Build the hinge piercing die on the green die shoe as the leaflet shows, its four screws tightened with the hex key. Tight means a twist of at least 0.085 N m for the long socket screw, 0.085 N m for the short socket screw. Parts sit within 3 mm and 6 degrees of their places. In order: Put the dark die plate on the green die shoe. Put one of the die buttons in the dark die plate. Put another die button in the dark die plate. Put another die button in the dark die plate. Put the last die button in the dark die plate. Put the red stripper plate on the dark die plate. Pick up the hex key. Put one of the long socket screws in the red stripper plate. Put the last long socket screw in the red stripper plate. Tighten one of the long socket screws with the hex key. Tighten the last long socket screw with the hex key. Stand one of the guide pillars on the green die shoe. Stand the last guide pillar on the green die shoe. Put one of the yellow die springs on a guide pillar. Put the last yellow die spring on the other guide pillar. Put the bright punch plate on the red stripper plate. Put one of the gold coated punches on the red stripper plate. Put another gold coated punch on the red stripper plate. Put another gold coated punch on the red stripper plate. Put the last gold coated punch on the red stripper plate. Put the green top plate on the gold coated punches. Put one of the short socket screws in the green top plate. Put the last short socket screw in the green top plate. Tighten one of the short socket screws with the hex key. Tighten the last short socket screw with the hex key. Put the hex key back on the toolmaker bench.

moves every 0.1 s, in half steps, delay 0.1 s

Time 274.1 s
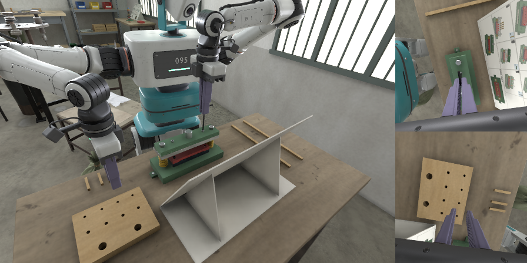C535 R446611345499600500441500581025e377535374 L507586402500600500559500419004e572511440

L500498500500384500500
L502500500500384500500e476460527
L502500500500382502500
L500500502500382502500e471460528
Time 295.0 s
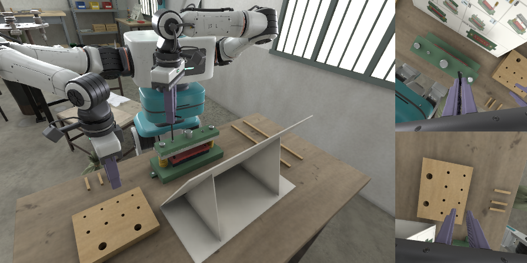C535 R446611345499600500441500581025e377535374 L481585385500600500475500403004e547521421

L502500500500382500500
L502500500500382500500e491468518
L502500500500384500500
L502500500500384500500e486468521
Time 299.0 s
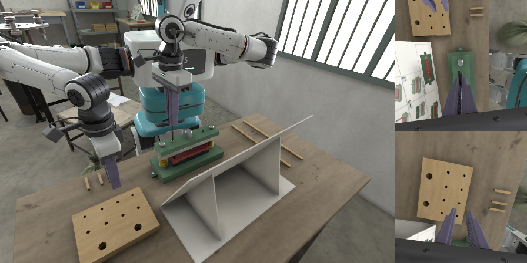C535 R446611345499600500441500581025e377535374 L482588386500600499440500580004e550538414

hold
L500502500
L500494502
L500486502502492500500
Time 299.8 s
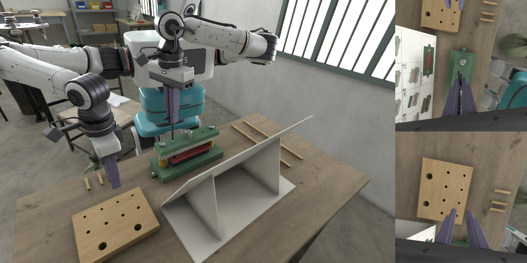C535 R446611345499600500441500581025e377535374 L482586386500600500416500554004e549535415

L498500500500384500500e499478508
L498500498500382500500
L500500498500382500500e498476509
L500500498500382500500
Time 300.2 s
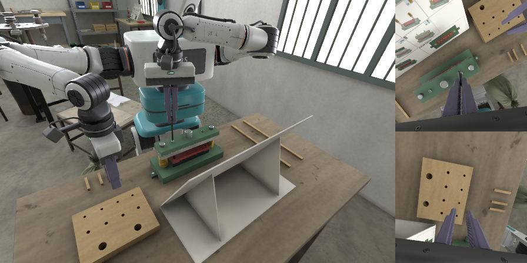C535 R446611345499600500441500581025e377535374 L482586386500600500405500469004e549531416

L500500498500382500500e498474511
L500500498500384500500
L498500498500384500500e494472511
L500500498500382502500
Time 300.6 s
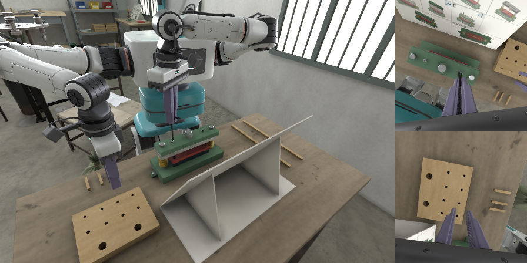C535 R446611345499600500441500581025e377535374 L482586385500600500464500407004e548525419

L500498498500382500500e494472513
L502500500500384500500
L500500500500384500500e493470516
L502500500500382500500
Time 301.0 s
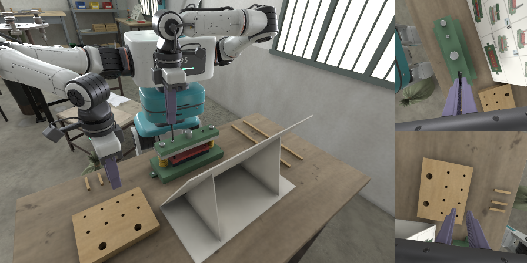C535 R446611345499600500441500581025e377535374 L481586385500600500549500413004e547519421

L502500500500382500500e489466518
L502500500500384502500
L502500500500384502500e486466521
L502500500500382500500
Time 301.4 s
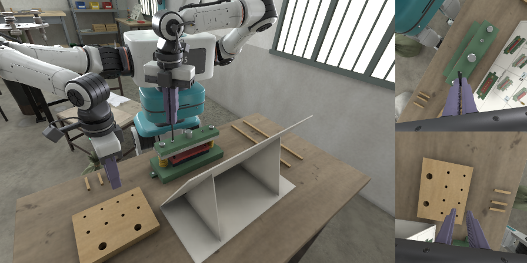C535 R446611345499600500441500581025e377535373 L482586385500600500599500483004e545512425

L500498502500382500500e478466524
L500498502500384500500
L502500502500384500500e476468525
L502502500500390502500e486482515
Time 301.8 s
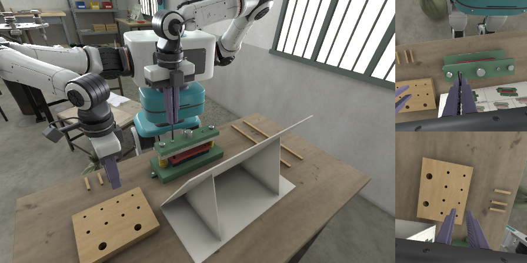C535 R446611345499600500441500581025e377535374 L482586385500600500575500566004e541505430

L500506500500432502500
L500512500500484500500
L500512500500542500500
L500508500500586500500
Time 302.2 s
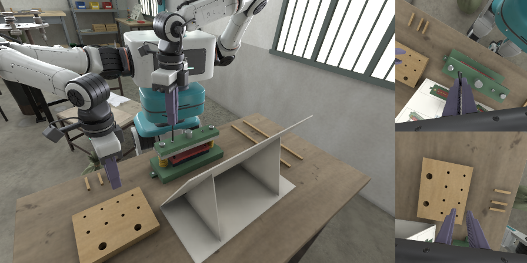C535 R446611345499600500441500581025e377535374 L482587385500600500533500594004e539503432

L500504500500604500500
L500504500502608500500e520534476
L500504500502610500500
L500504500500610500500
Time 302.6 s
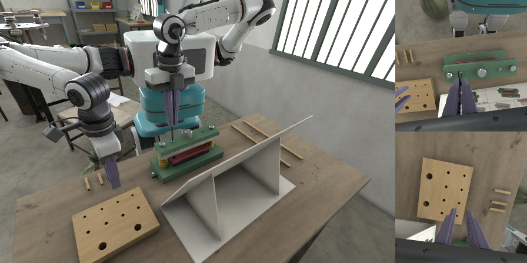C535 R446611345499600500441500581025e377535374 L482588385500600500587500549004e544509427

L500504500500610500500e511530482
L500504500502610500500
L498504502500608498500
L498504502500608498500e507528484
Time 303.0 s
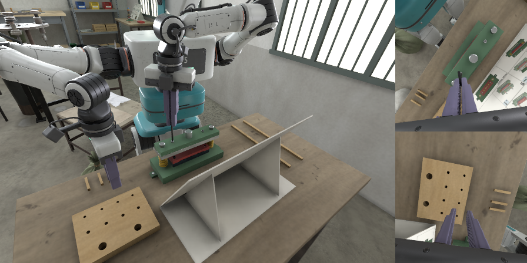C535 R446611345499600500441500581025e377535374 L482588385499600500595501469004e547516423

L500504502500610500500
L500504502502610500500e506528487
L500504502502610498500e499516492
L500504502500610498500
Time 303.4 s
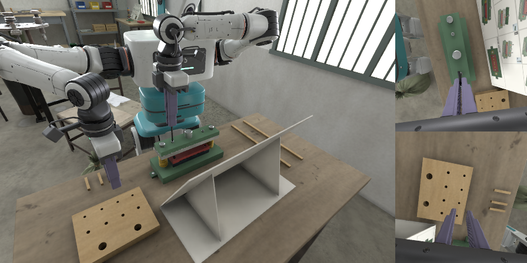C535 R446611345499600500441500581025e377535374 L481588385499600500551500414004e548522420

L500504502500610500500e504520491
L502504502500608500500
L500504502500608500500
L500504502500602500500e501522492
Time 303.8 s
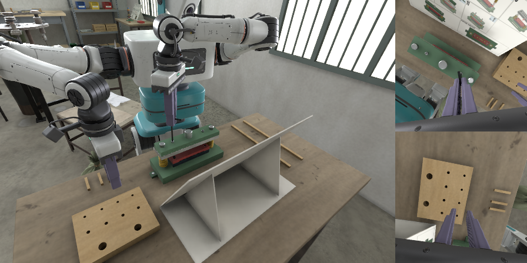C535 R446611345499600500441500581025e377535374 L481588385500600500472500404004e549526418

L500504502500564500500
L500504500500524500500
hold
hold
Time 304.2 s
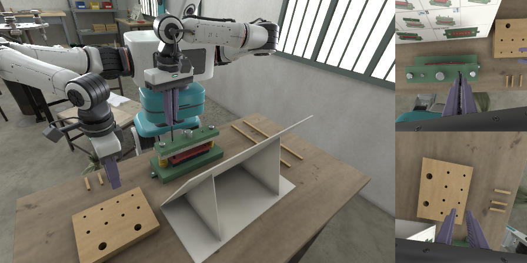C535 R446611345499600500441500581025e377535374 L481588386500600500423500436004e549529417

L500502502500526500500
L500502502500550500500
L500502500500536500500
L500502500500512500500
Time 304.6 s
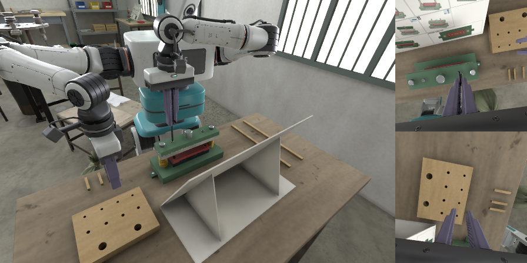C535 R446611345499600500441500581025e377535374 L482588386500600500413500452004e549531417

hold
hold
L500502500500528500500
L502502500500550500500
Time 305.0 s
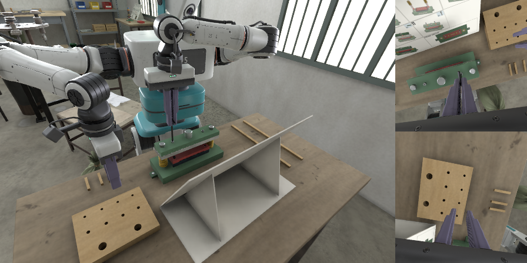C535 R446611345499600500441500581025e377535374 L482588386500600500410500456004e549531416

L500502500500536500500
hold
L500502500500502500500
hold
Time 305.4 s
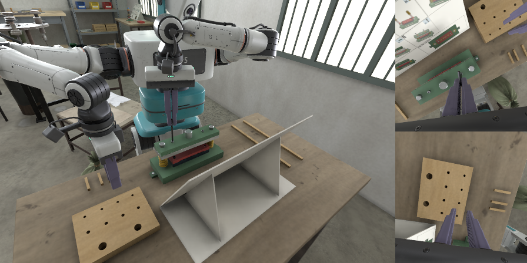C535 R446611345499600500441500581025e377535374 L482588386500600500402500479004e549533416

L500502500500508500500
L502502500500546500500e500502498
L502502502500580500500
L502502502500560500500
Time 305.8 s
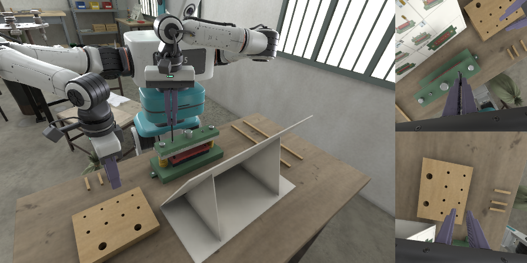C535 R446611345499600500441500581025e377535374 L482588386500600500400500495004e550533416

hold
L500502500
L500502500502500500500
hold
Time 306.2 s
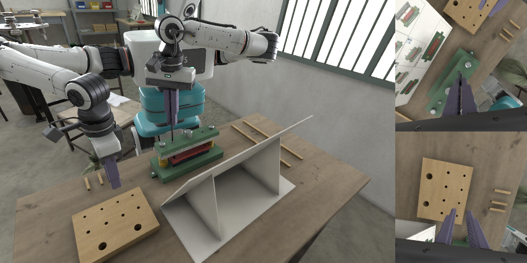C535 R446611345499600500441500581025e377535374 L482588386500600500402500521004e550535415

hold
L500502502500546500500
L502502502500584500500e499512496
L502502500500562500500
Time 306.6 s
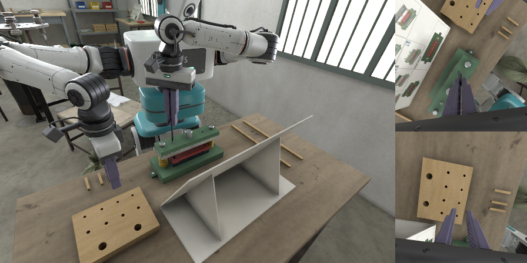C535 R446611345499600500441500581025e377535374 L482588386500600500406500535004e550536415

L500502500502522500500
hold
L500502502
L500502502500496500500
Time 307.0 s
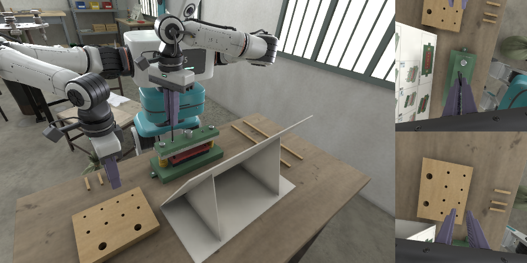C535 R446611345499600500441500581025e377535374 L482588386500600500420500559004e550537415

L500502502500486500500
L500498502502476500500
L500492500502482500500
L500486500500486500500
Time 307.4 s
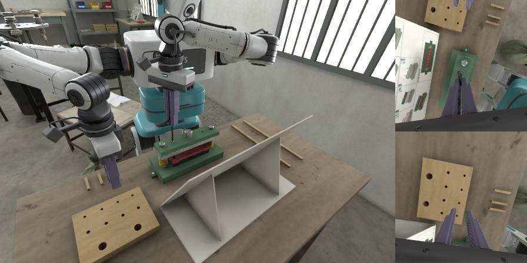C535 R446611345499600500441500581025e377535374 L482588386500600500416500554004e550536415

L500488502500454500500
L498496500500416500500e499480506
L498500498500400500500
L498500500500398500500
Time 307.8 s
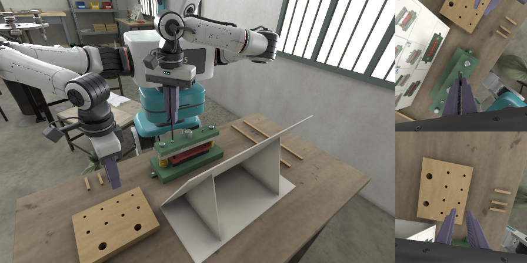C535 R446611345499600500441500581025e377535374 L482586386500600500404499528004e549533416

L500500500500396500500e497478507
L500500498500396500500
L500498498500396500500e496474509
L498500498500398500500
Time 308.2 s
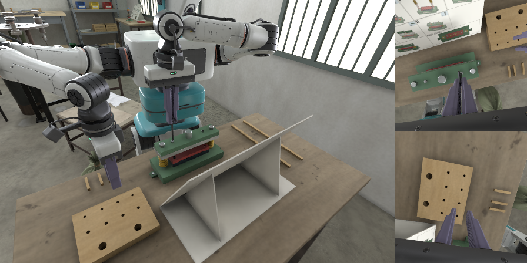C535 R446611345499600500441500581025e377535374 L482586386500600500412500452004e549529417

L500500498500398500500
L500500498500396500500e496476511
L500500498500396500500
L500498500500396500500e496474511
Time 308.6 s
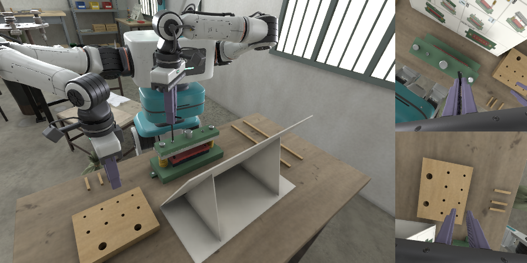C535 R446611345499600500441500581025e377535374 L481586385500600500471500404004e548524419

L500500500500396502500
L502500498500396502500e494472513
L502500498500398500500
L500500500502404500500
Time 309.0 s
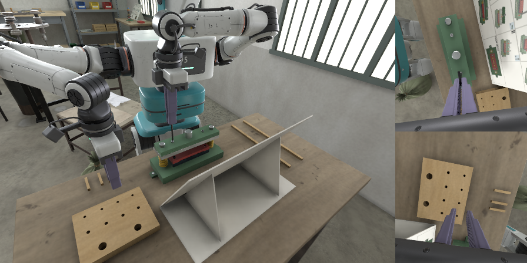C535 R446611345499600500441500581025e377535373 L481586385500600500548500412004e547518422

L500508500500440500500e493486507
L500512500500484500500
L500510500500528500500
L500508500500558500500
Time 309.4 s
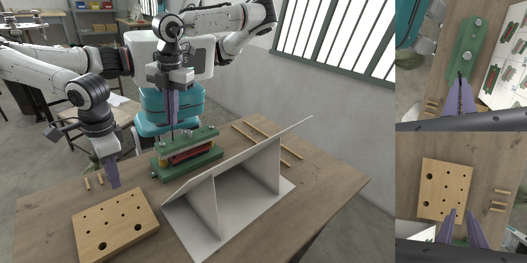C535 R446611345499600500441500581025e377535373 L482587385500600500587500451004e546515423

L500510500500570500500e508522490
L500510500500568500500e506518491
L500510500500544500500
hold
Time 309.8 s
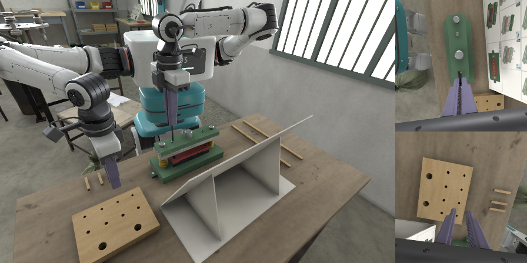C535 R446611345499600500441500581025e377535374 L482587385500600500556500417004e547519422

hold
hold
L500506498500512500500
L500502498500524500500
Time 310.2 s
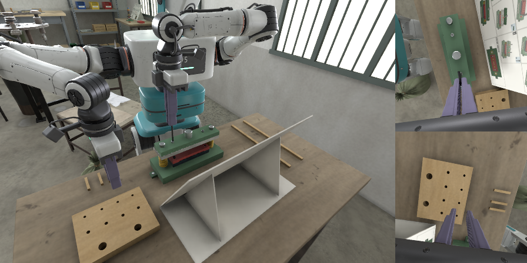C535 R446611345499600500441500581025e377535373 L482587385500600500550500413004e547519421

L502500498500528500500
L502500500500528502500
L502502502500526500500
L501502504500526500500
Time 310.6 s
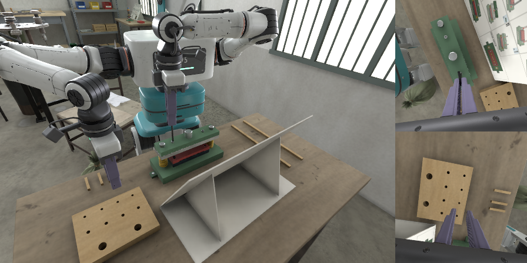C535 R446611345499600500441500581025e377535374 L482587385500600500536500407004e548521420

L498502502500526500500
L496502503500526500500e498502498
L496502501500526500500
L496502501500528500500
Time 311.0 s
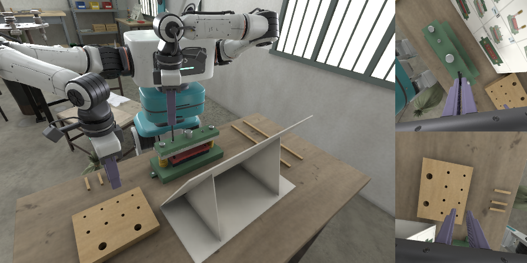C535 R446611345499600500441500581025e377535374 L482587385500600500517500401004e548522420

L498502498500528500500
L500500498500526500500
L502500500500524500500
L502500500500524500500
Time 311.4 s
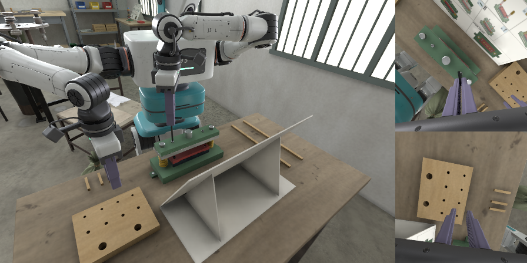C535 R446611345499600500441500581025e377535374 L481587385500600500493500400004e548524419

L502502500500514500500
L500504500500504500500
hold
hold
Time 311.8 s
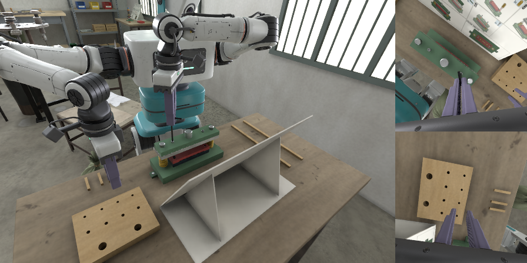C535 R446611345499600500441500581025e377535374 L481587385500600500482500402004e549525419

L502502500500510500500
L502502500500522500500
L502500500500526498500e498500500
L500500500500526498500
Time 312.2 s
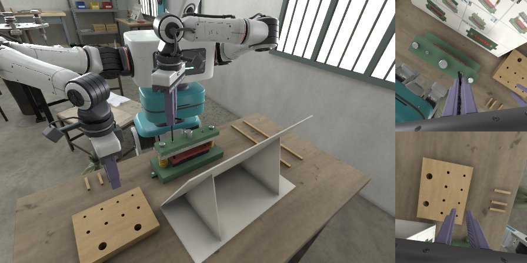C535 R446611345499600500441500581025e377535374 L481587385499600500472500404004e549526418

L500500500500526498500
L502500500500526500500
L502500500500526500500
L500500500500526500500
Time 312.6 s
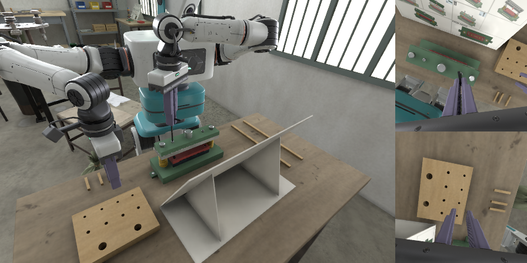C535 R446611345499600500441500581025e377535374 L481587386499600500453500412004e549527418

L500500500500526498500
L500500500500526498500
L502500500500524500500e502498502
L502500502500526500500
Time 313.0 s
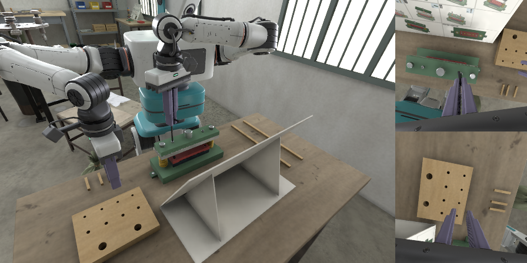C535 R446611345499600500441500581025e377535374 L481587386500600501437501423004e549529417

L500500502498526500500
L500500500500524498500
L500502500500514500500
L500504500500504500500
